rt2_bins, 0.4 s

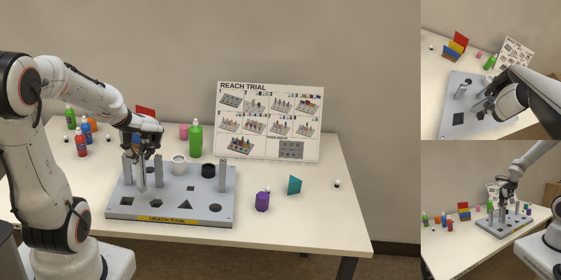R 493 23 967, 0 2 -100, 95 -32 0, 17, tips 22 45 176, 34 84 178, 8 83 177, -14 60 80, -31 60 72. Base. Camera -450 -491 1736, 80 24 -56, 30 -95 2

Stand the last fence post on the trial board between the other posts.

0 139 101 129 126 129 158 249 128 128 128 128 128 128 128 128 128 128 128 128 128 128 128 128 128 128
